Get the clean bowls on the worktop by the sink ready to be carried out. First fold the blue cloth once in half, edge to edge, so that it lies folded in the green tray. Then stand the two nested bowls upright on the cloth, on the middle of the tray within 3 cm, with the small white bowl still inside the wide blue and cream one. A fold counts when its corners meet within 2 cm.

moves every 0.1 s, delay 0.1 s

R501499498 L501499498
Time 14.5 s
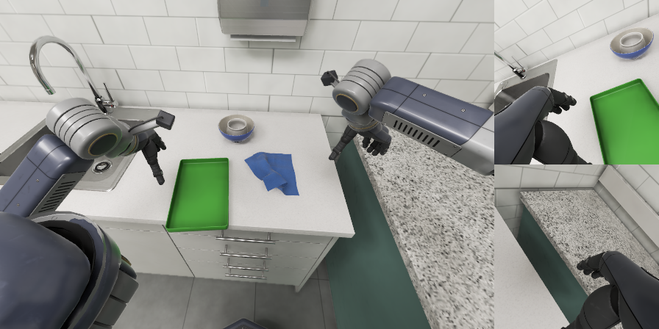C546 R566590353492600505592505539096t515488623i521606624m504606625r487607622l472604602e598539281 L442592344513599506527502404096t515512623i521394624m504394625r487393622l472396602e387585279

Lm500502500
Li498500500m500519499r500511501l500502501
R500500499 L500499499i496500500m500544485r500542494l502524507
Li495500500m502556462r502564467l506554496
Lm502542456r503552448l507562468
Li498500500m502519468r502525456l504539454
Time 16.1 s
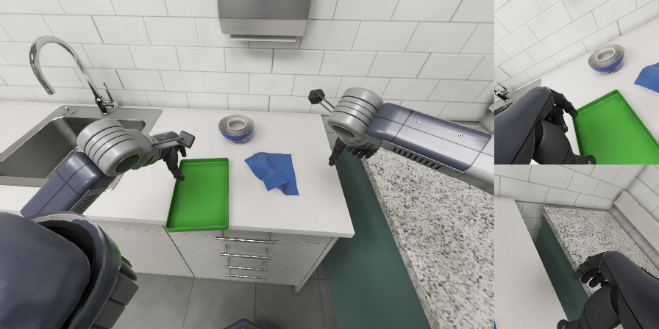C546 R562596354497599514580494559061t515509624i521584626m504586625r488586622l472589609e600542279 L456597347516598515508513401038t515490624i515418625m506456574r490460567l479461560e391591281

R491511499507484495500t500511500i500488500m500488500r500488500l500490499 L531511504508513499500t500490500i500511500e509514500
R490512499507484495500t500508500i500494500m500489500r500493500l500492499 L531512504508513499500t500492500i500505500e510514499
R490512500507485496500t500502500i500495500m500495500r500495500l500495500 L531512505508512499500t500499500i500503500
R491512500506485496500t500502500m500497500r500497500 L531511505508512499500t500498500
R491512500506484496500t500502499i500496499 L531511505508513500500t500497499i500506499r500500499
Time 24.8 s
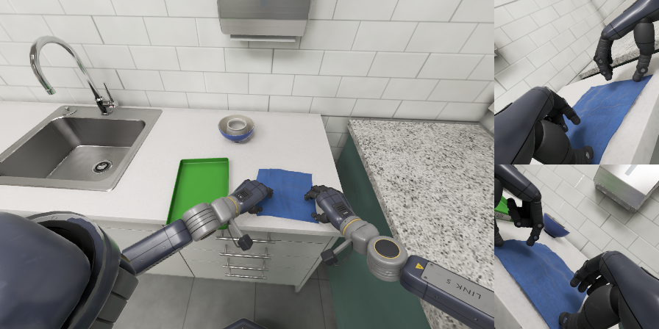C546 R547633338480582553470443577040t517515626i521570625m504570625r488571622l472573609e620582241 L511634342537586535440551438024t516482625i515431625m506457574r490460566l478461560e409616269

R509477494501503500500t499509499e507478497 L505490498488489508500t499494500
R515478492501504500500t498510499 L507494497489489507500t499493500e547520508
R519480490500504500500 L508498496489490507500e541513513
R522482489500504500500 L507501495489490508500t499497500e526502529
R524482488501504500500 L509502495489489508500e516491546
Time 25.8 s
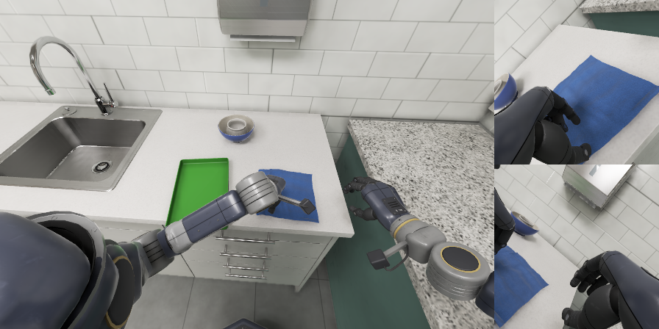C546 R567611329487581557482442579031t515524625i521570625m504570625r488571622l472573609e627560222 L519632339503600500467501406018t515476625i515431625m506457574r490460566l478461560e442620298

R519484490501503500500 L504507498492496504500
R513489493500502500500 L500507499494499502500
R506494496
L498501500
L499500500
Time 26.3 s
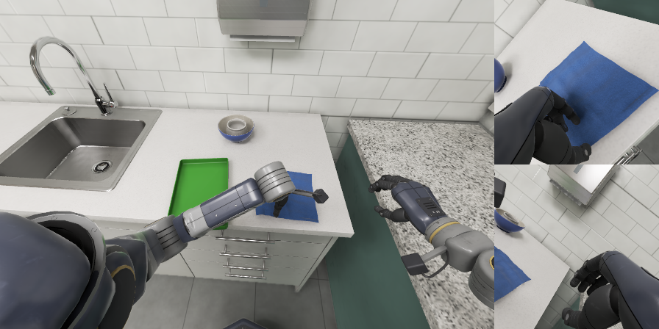C546 R577604325490581558486441580031t515524625i521570625m504570625r488571622l472573609e625553211 L521635338496599486473486405018t515476625i515431625m506457574r490460566l478461560e447617304

hold
hold
hold
R498500500 L498500499
hold
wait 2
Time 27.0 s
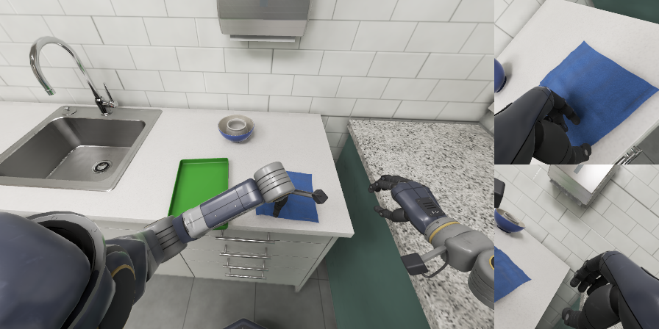C546 R577604325490581558486441580031t515524625i521570625m504570625r488571622l472573609e626553211 L521635338496599487473486405018t515476625i515431625m506457574r490460566l478461560e447617303

L499501498
L498502496
L498502495
L498502495
L499503495
L499504496
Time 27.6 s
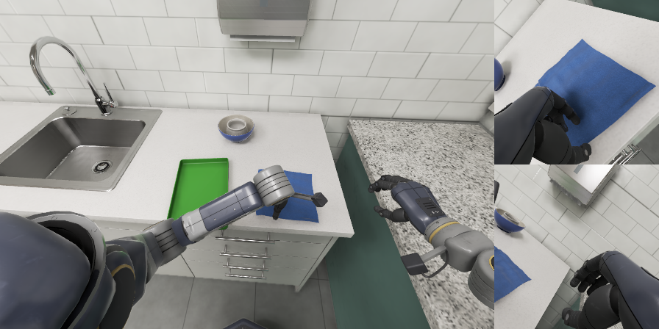C546 R577604325490581558486441580031t515524625i521570625m504570625r488571622l472573609e626553211 L520636336497599487473486405018t515476625i515431625m506457574r490460566l478461560e447618302

L499504498
L498505498
L498507498
L499499499
Li500498501
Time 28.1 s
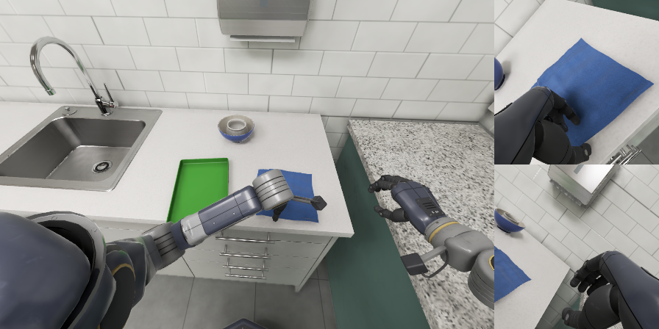C546 R577604325490581558486441580031t515524625i521570625m504570625r488571622l472573609e626554212 L520637336497599488473488404017t515476625i515432625m506457574r490460566l478461560e446619301

hold
hold
Li500499500
hold
L499501498
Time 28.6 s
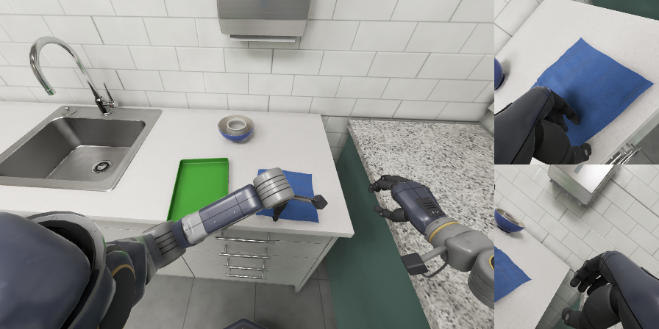C546 R577604325490581558486441580031t515524625i521570625m504570625r488571622l472573609e626554212 L520637335497599487473487405018t515476625i515430626m506457574r490460566l478461560e447619301

L498502497
L497503494500498501500
L494503487499492501500
L491503481499486500500
L490503480501484500500
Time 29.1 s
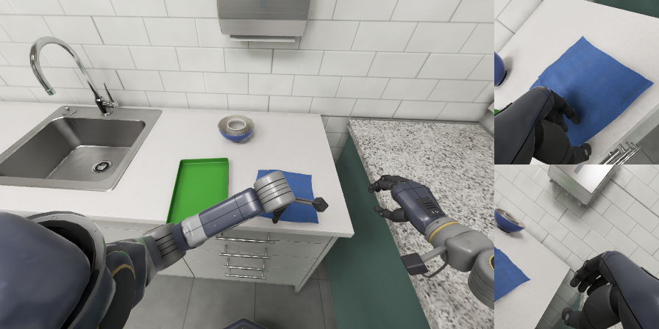C546 R577604325490581558486441580031t515524625i521570625m504570625r488571622l472573609e626554212 L519637333497599487478487403018t515476625i515430625m506457574r490460566l478461560e447620299

L491504481504487500500i499499500
L494505485510493500500
L496506488514498500500e492508480
L497507489516500500500e489508478
L497507490517500500500i500501500e489508476
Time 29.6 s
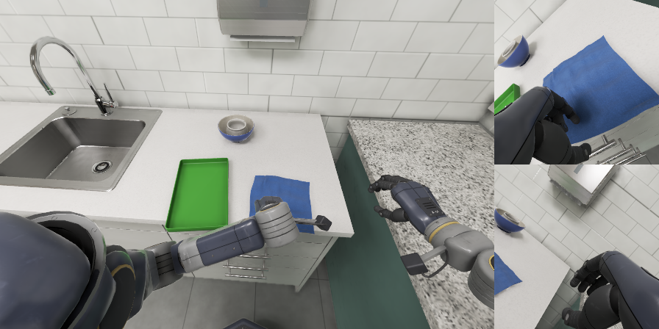C546 R577604325490581558486441580031t515524625i521570625m504570625r488571622l472573609e625554212 L516638326500600502496502400019t515476625i515429625m506457574r490460566l478461560e446624290

L498506490517500500500e488506479
L499506490517500499500i500504500e487502489
L499506491517500499500e488497501
L498506492517500499500i500505500
L498506492517500499500i501505500
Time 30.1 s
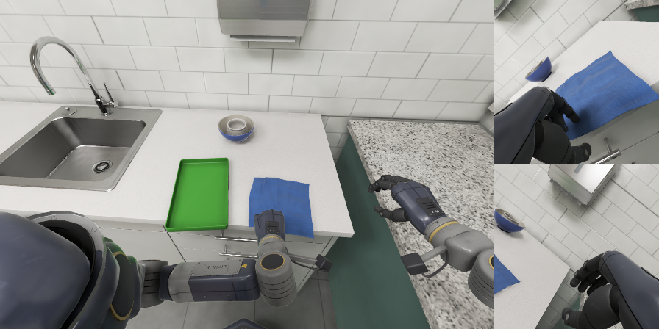C546 R577604325490581558486441580031t515524625i521570625m504570625r488571622l472573609e626554212 L516640322501594534496534406019t515476625i514427626m506457574r490460566l478461560e440626283

L498505493516500499500
L499505495513500499500i501506499
L499504496509500500500i501506499
L499502497504500500500i501506499
Li501507499
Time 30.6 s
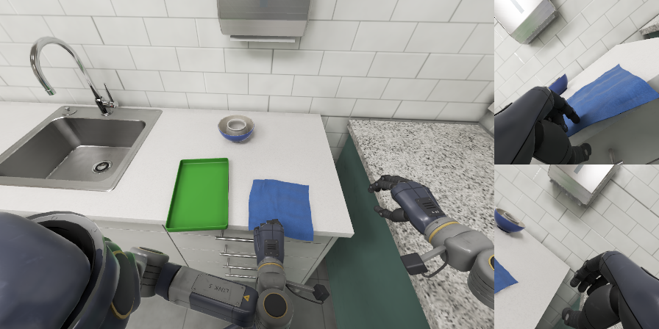C546 R577604325490581558486441580031t515524625i521570625m504570625r488571622l472573609e626554212 L516642320502581558496558419019t515476625i515428626m506457574r490460566l478461560e438624289

hold
hold
L499498504t500494500i500504499
L499496507i500502500
L499495507t500494500
L499495504t500495500
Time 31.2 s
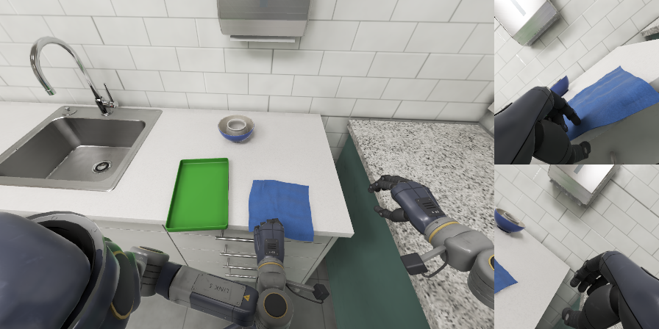C546 R577604325490581558486441580031t515524625i521570625m504570625r488571622l472573609e626554212 L516641321502581558497558419013t515472625i515432625m506457574r490460566l478461560e438624289

L499496501t500495500
L499497500t500495500
L499497499t500495500
L499497499t500495500
L499497499t500495500
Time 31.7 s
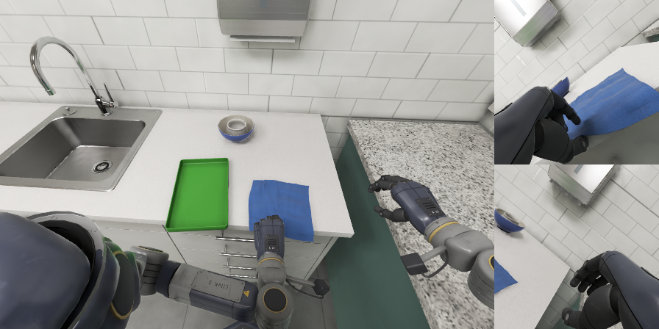C546 R577604325490581558486441580031t515524625i521570625m504570625r488571622l472573609e626554212 L516639322502581558497558419006t515465625i515431626m506457574r490460566l478461560e438624289

L499497498t500495500
L499497498t500495500
L499497500t500494500
L499497500t500494500
L499497500
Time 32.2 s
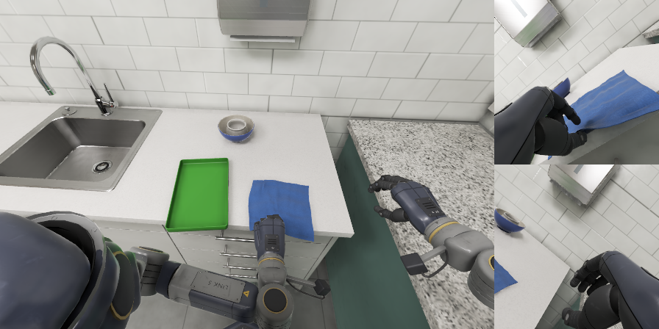C546 R577604325490581558486441580031t515524625i521570625m504570625r488571622l472573609e626554212 L516638322502581558497558419000t515459625i515431626m506457574r490460566l478461560e439624289

L499497499t500498498i500505499
L499498499t501492497i501512498m500500498r500500499l501500499
Lt500498500i500506500m500500501r500500501l501500500
Lt500501501i500503501m500500501
Li500505500m500500501r500500501
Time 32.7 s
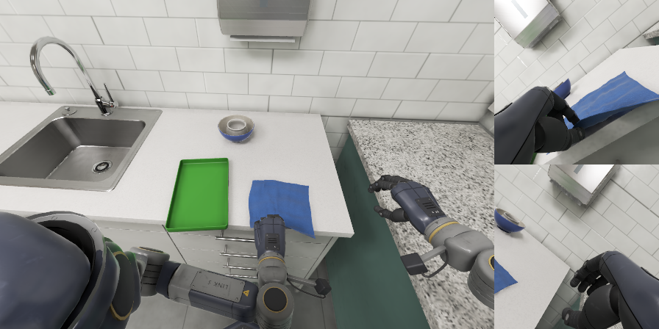C546 R577604325490581558486441580031t515524625i521570625m504570625r488571622l472573609e626554212 L516637322502581558497558419000t516452624i516436625m506457573r490460566l479461559e439624289

Li501506500
Li501507500
Li501508499
Li501509499
Lt499496499i501509498
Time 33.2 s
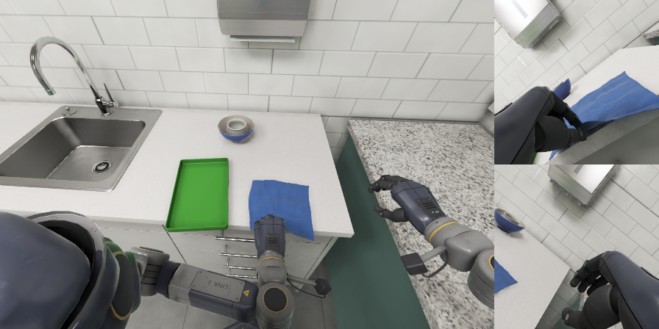C546 R577604325490581558486441580031t515524625i521570625m504570625r488571622l472573609e626554212 L516637322502581558497558419000t516456625i516441627m506456574r490460566l479461560e439624289

Lt500490497i501510497r500500499
Lt500483494i502516494m500500497r500500497l500500498
Lt502477491i504522491
Lm500500497r500500497l501500497
L499495500497500500500m500500497r500500497
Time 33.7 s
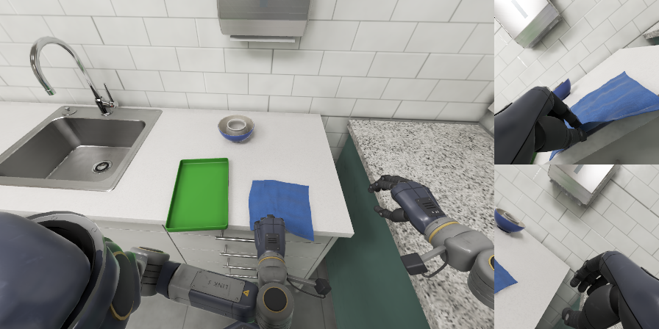C546 R577604325490581558486441580031t515524625i521570625m504570625r488571622l472573609e626554212 L516637322502581558497558419000t516456625i516443627m506456572r490460564l479461558e439624289

L498488501493500500500m500500497r500500497l501499497
L498482501488500501500m500500497r500500497
L497478502485500501500m500500497r500500497l500500498e512512470
L492481503487504503500m500500497l500500498e508510470
L488486504491509507500m500500497r500499497l500500498e498503490
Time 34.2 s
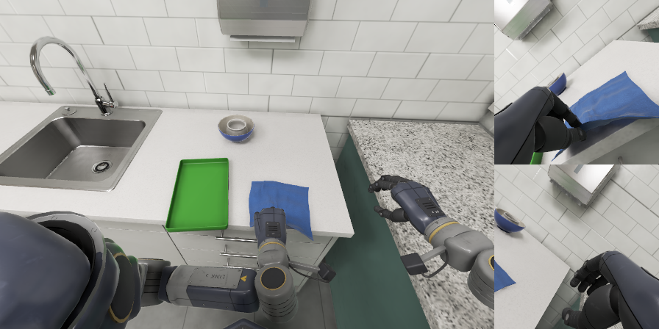C546 R577604325490581558486441580031t515524625i521570625m504570625r488571622l472573609e626554212 L516632322501588547496547412000t516456625i516443627m506456568r490460561l479460555e442627281

L485489506494511509500m500500497l500499498e490496508
L482492507495512510500e485493514
L481493507495513510500m500499498r500499499l500499499
L482493505495513510500l500499499
L482493506496513508500r499499499
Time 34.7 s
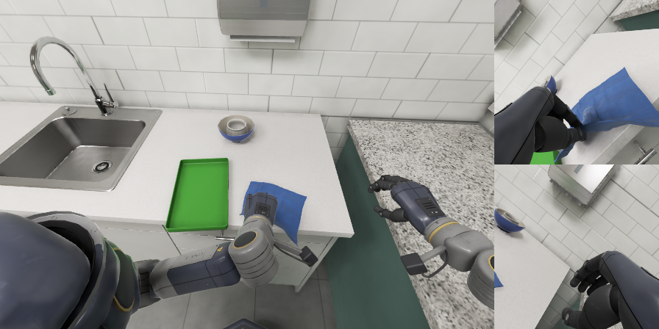C546 R577604325490581558486441580031t515524625i521570625m504570625r488571622l472573609e626554212 L508625325493595532472529409000t515456625i516442627m506456564r490459557l479459552e437625283

L481495509497514506500m500500499r499499499
L480497512498515503500
L479499513499516501500r500499499
L480500514498516501500
L482500514497516502500
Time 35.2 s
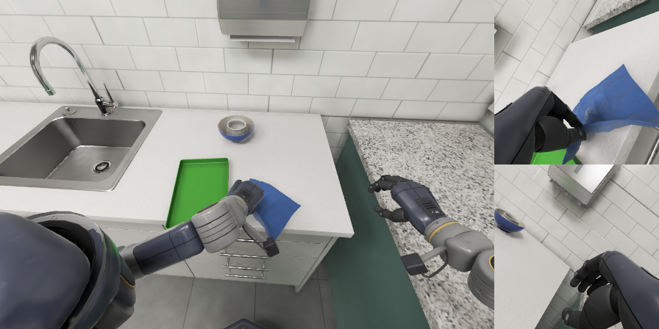C546 R577604325490581558486441580031t515524625i521570625m504570625r488571622l472573609e626554212 L497623331492595530445521419000t515456625i516442627m506455563r490458556l478458551e419618285

L484500516497516502500
L485500517496515503500
L486499515497513502500
L489499511499511500500
L493499506500506500500
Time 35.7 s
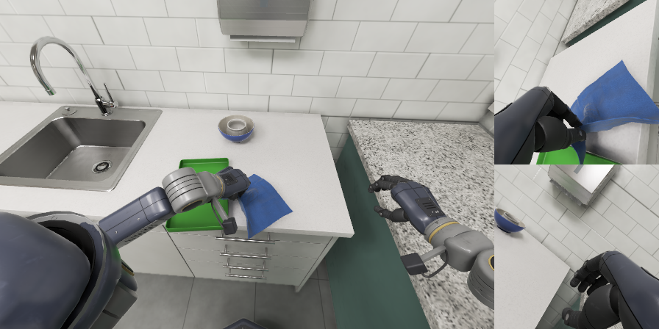C546 R577604325490581558486441580031t515524625i521570625m504570625r488571622l472573609e626554212 L489623340496597526423513437000t515456625i516442627m506455563r490457556l478458551e402605286

L497499501500502500500
hold
hold
hold
hold
hold
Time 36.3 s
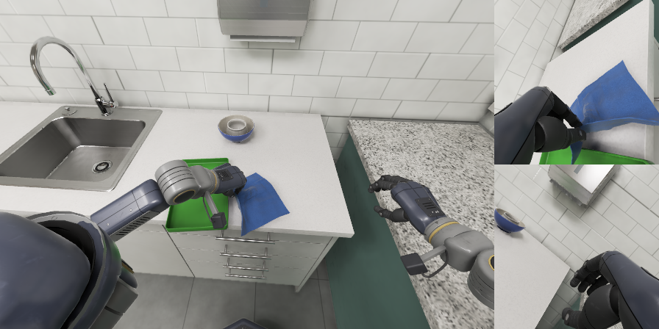C546 R577604325490581558486441580031t515524625i521570625m504570625r488571622l472573609e626554212 L487623342497597526420513442000t515456625i516442627m506455563r490457556l478458551e400602285

L500500498
hold
hold
L495497506500503500500
L491494512501506500500
L485492518501508500500
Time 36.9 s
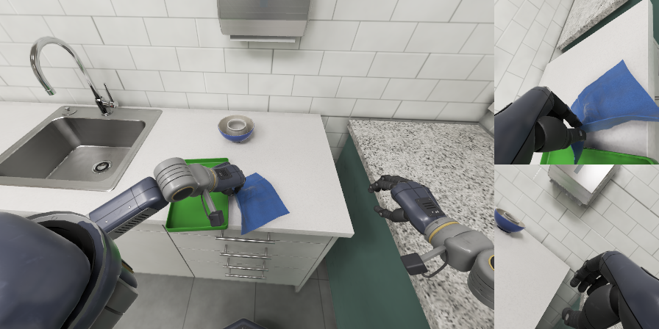C546 R577604325490581558486441580031t515524625i521570625m504570625r488571622l472573609e626554212 L486622343498597526418513444000t515456625i516442627m506455563r490457556l478458551e399601285

L480492521501510501500
L474493521501512500500
L470496518500512499500
L468499514500510499500
L467502510500509500500
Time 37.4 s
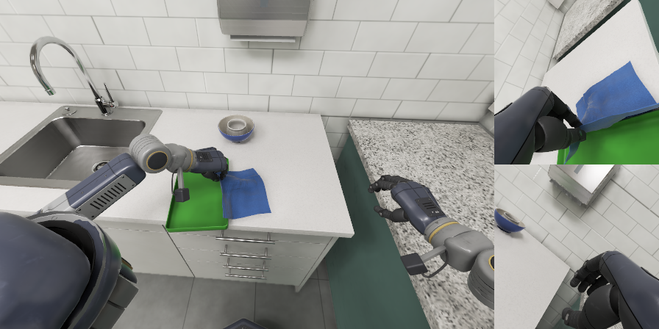C546 R577604325490581558486441580031t515524625i521570625m504570625r488571622l472573609e626554211 L473619354503596527409514462000t515456625i516442627m506455563r490457556l478458551e391591283

L466504507500508500500
L466506505500506500500
L466506504500504500500
L466505504500503501500
L467504504500503501500e496497492
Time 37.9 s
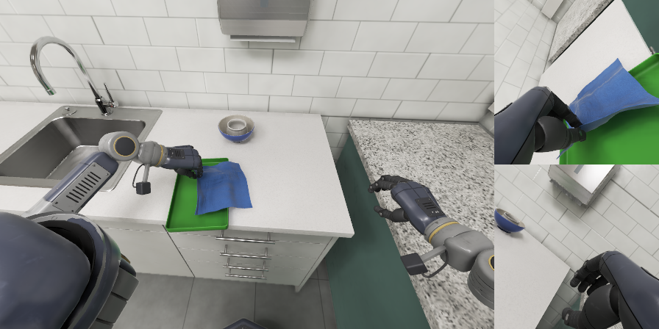C546 R577604325490581558486441580031t515524625i521570625m504570625r488571622l472573609e626554212 L455622358506596526405514472000t515456625i516442627m506455563r490457556l478458551e389591275

L467503504e497497493
L468502504500502500500e498498494
L471503503e498498497
L476502503
L483501502
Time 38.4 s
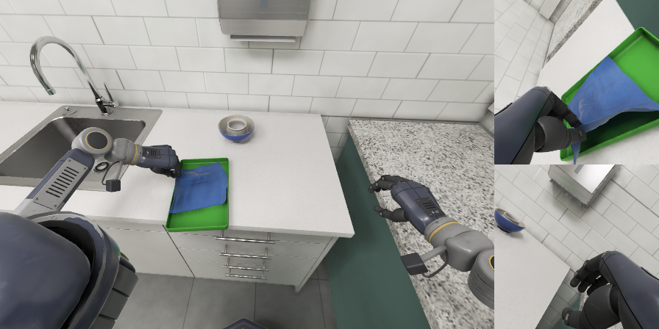C546 R577604325490581558486442580031t515524625i521570625m504570625r488571622l472573609e626553212 L438624360507596526404514476000t515456625i516442627m506455563r490457556l478458551e388590271

L491500501
hold
hold
hold
hold
L507497501496500502500
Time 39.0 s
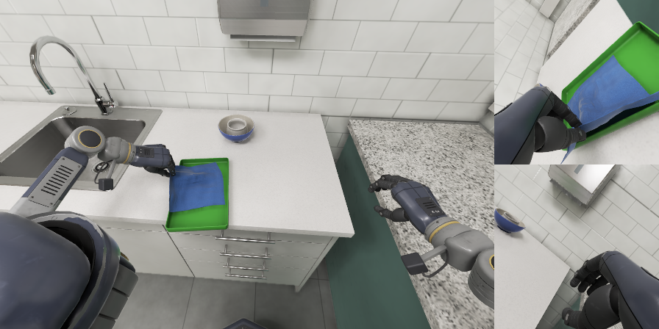C546 R577604325490581558486442580031t515524625i521570625m504570625r488571622l472573609e626553212 L434624361507596526404513476000t515456625i516442627m506455563r490457556l478458551e387590271

L514494504492500503500
L520493507490500505500
L525494508489500507500
L529495508492499509500e505477537
L531497508496499510500e507478534
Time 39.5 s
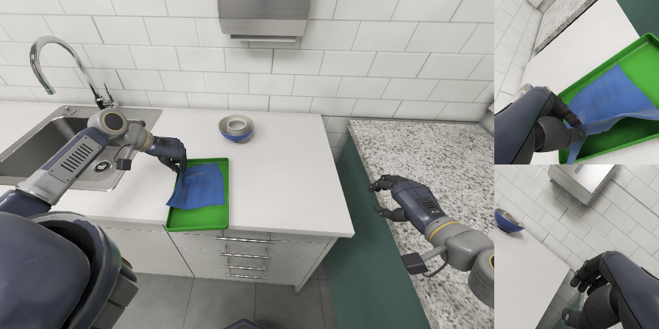C546 R577604325490581558486442580031t515524625i521570625m504570625r488571622l472573609e626553212 L442621363500599512403503475000t515456625i516442627m506455563r490457556l478458551e387582284

L531500507498500511500e511481535
L530503507498500511500e515482536
L529505508498500511500
L528509508498500510500
L524513506498500509500
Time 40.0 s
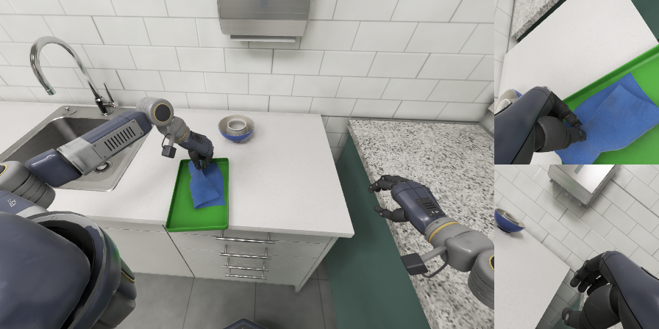C546 R577604325490581558486441580031t515524625i521570625m504570625r488571622l472573609e626554211 L460623369477597504406479474000t515456625i516442627m506455563r490457556l478458551e394571303

L518515504498500509500
L512516502498500508500t502479492
L508517501499500506500
L505515500499500505500
L504510500499501504500
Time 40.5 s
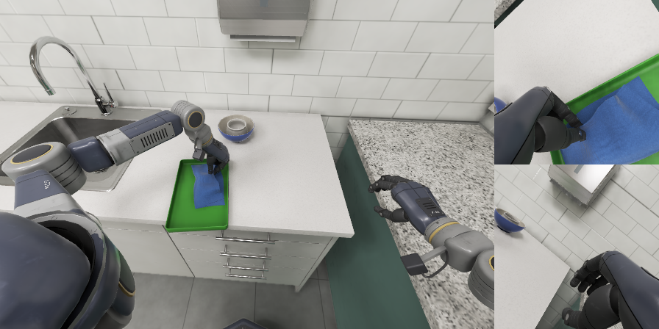C546 R577604325490581558486442580031t515524625i521570625m504570625r488571622l472573609e626554211 L467631371464593501410465475000t515456625i516442627m506455563r490457556l478458551e404570315

L502505500
L500501499
hold
hold
hold
hold
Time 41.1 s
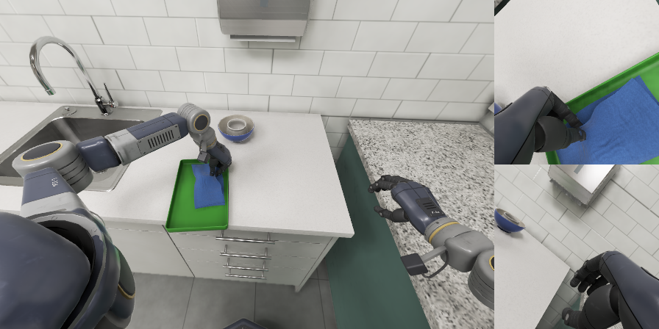C546 R577604325490581558486441580031t515524625i521570625m504570625r488571622l472573609e626554211 L468634371461592500411462476000t515456625i516442627m506455563r490457556l478458551e406571317

L500502499t502482493i503520492m500500501r500500501
L500504499t501494497i502511496m500500502r500500503l501502502
L499502499t501507499i501501498m500500506r500502508l500501504e500497501
L498499499t501512500i500497499m500501506r500501506l500502505e499496500
L497495498t500512499i499496499m500501505l500501504
L498491498500500499500m500500503r500500502l500500502
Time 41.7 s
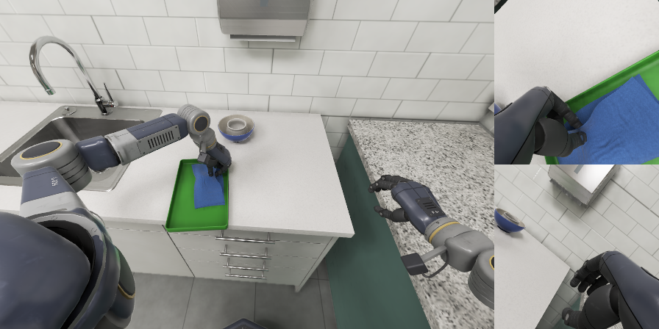C546 R577604325490581558486441580031t515524625i521570625m504570625r488571622l472573609e626554211 L468635371461592500411462476000t515461624i516443625m506455568r490459562l478460555e406570317

L498483499501500493500t500503500m500500502r500500502l501500502
L497476499503501487500m500500502
L493473497504501485500t500499500m500500502r500500502l500500502
L490474496503501486500t500499500m500500502r500501501l500500502
L493484497502501491500i500501500r500501501
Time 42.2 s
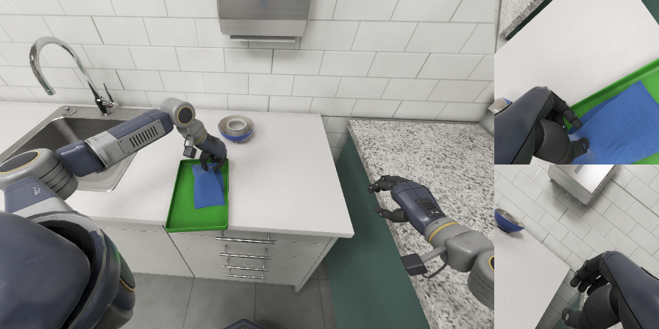C546 R577604325490581558486442580031t515524625i521570625m504570625r488571622l472573609e626554211 L466626371476597504406477476006t515468624i515438625m506456572r490459565l479461558e399572310

L498495499
Lm500501501
hold
L500500499e500498501
L498506498499499496500e499505497
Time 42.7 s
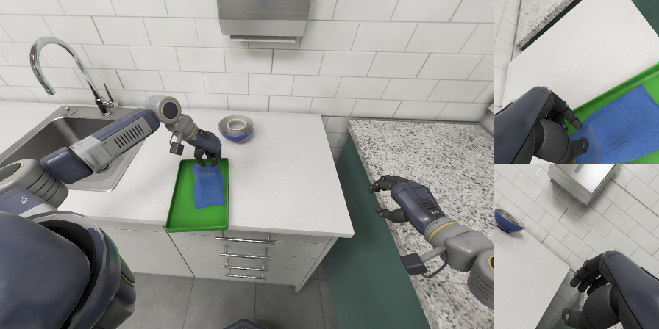C546 R577604325490581558486442580031t515524625i521570625m504570625r488571622l472573609e626554211 L465622370484598506404485477005t515468624i515439625m506456574r490460566l478461560e397573307

L497513498498499492500e498514492
L496520498497498489500
L496523499496498487500
L496521500497499491500
L498516500499499496500
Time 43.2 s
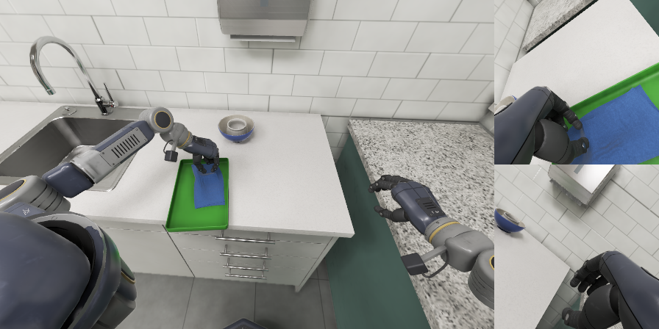C546 R577604325490581558486441580031t515524625i521570625m504570625r488571622l472573609e626553211 L464630370499600501403499475005t515468624i515439625m506457574r490460566l478461560e396582302

L500512500
L500510501
L499508501
L499505501
L499503500
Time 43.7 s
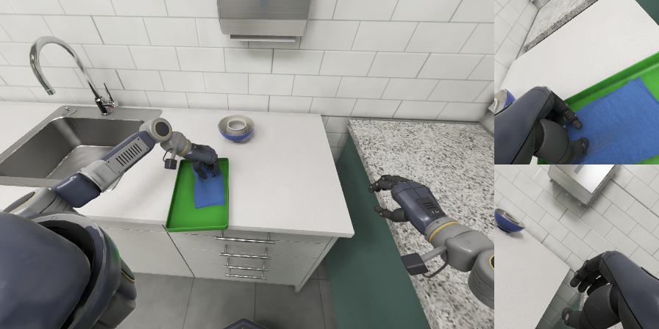C546 R577604325490581558486442580031t515524625i521570625m504570625r488571622l472573609e626553211 L464637371503600500404503474004t515468624i515439625m506457574r490460566l478461560e398587300

Li500499500
hold
hold
L499498499501499498500
L499493499501498497500
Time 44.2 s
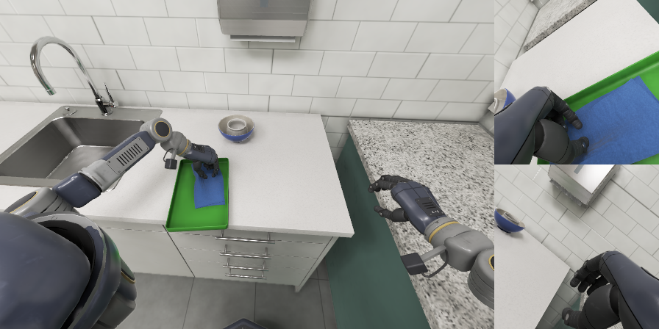C546 R577604325490581558486441580031t515524625i521570625m504570625r488571622l472573609e626554212 L464637371503600500404503473004t516467624i516439625m506457574r490460566l478461560e398587301

L500485500501496496500e495496496
L499478501502495495500
L500472505503493493500
L500468509503491492500
L500472509502493493500
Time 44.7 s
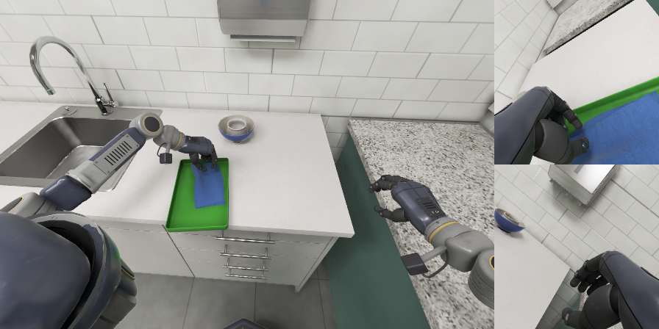C546 R577604325490581558486441580031t515524625i521570625m504570625r488571622l472573609e626553211 L464626373513599505408514464005t515468624i516439625m506457574r490460566l478461560e396586297

L500480507502495495500e498496500
L501490504501497497500
hold
L500499499
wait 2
Lt500505501i500493502m500500504r500500501
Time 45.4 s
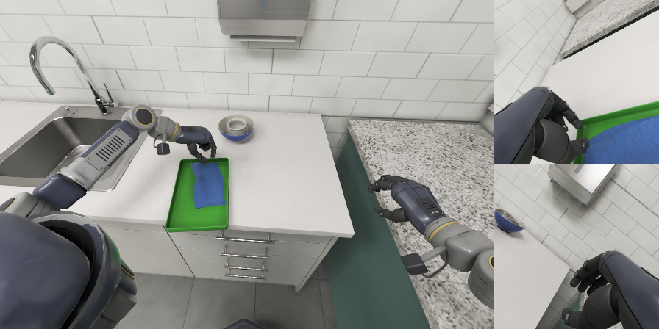C546 R577604325490581558486442580031t515524625i521570625m504570625r488571622l472573609e626554211 L464619376519598508411520458005t515468624i516439625m506457574r490460566l478461560e395585297

Lt499518503i500479503m499496521r500502512l501502505
Lt500533501i500469501m497475542r498488541l501500525
Lt500537498i504467498m497452544r496461553l497477546
Lt501528496i506475496m499443529r497435541l492442539
Lr499451518l492437518
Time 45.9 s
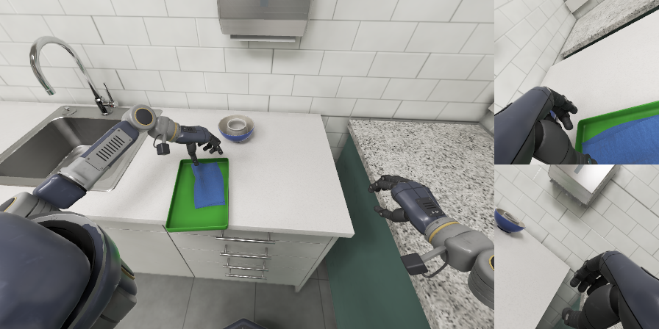C546 R577604325490581558486442580031t515524625i521570625m504570625r488571622l472573609e626554211 L464619376519598508411520458073t515502626i517404627m503425621r487439615l478453597e395585297

Lt500506498m501480501r501475502l497460499
Lm500493499r501487498l500483494
Li500499500r500491498l500494497
hold
L500499501501499499500t500489501i500510501m500506500r500505499l500506503
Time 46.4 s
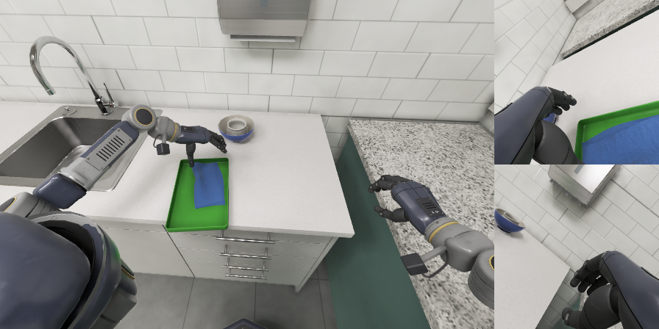C546 R577604325490581558486442580031t515524625i521570625m504570625r488571622l472573609e626554211 L464619376519598508411520459096t515512623i521394624m504394625r487394622l472397603e395585297

L502497507503496497500t500483501i500512501m500513500r500512500l500508504
L505496514505493495500t500484501i500513500m500513500r500512500l501508504
L507495520507490492500t500486500i500512500m500513500r500512500l500508503
L508494524508488490500t500486500i500513500m500513500r500512500l500508503e507513498
L509493526509487490500t500486500i500513500m500512500r500512500l500509502e508513499
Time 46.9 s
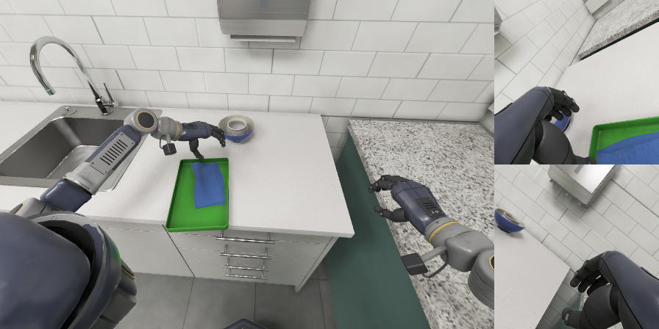C546 R577604325490581558486442580031t515524625i521570625m504570625r488571622l472573609e626554211 L467617384526595519420532450066t515492624i521412625m504410625r488409622l472407608e396589296

L509493526509487490500t500487500i500512500m500512500r500512500l500514501e510515500
L509494526509487489500t500490500i500512500m500512500r500512500l500512500e511516501
L508494525509487489500t500492500i500511500m500512500r500512500l500510500
L508495524509487490500t500499500i500505500m500510500r500510500l500509500
L508497522509487491500t500498500i500504500m500505500r500505500l500505500
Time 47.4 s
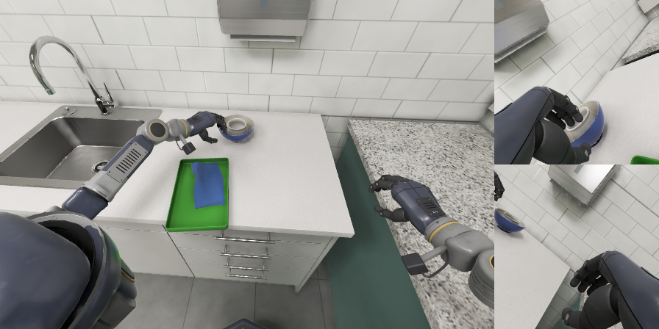C546 R577604325490581558486442580031t515524625i521570625m504570625r488571622l472573609e626553211 L472613400537583542442555440030t515475624i521431625m504429625r487428622l472425609e402597296

L509501521507490492500t500501500i500501500m500499500r500503500l500505500
L508506518505493494500t500494499i500504499m500499500
L506511511503496497500t500498500i500501500m500501500
L503512504t500495499i500502500
L501507501t500502500i500499500m500501500
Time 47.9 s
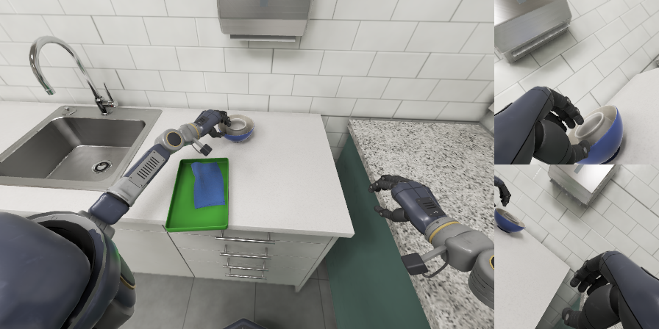C546 R577604325490581558486442580031t515524625i521570625m504570625r488571622l472573609e626553211 L476616410538575554457566439024t515472624i521434625m504432625r488432622l472431610e410604298

Lt500501500i500499500m500501500
Lt500502501
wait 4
L500498499
hold
hold
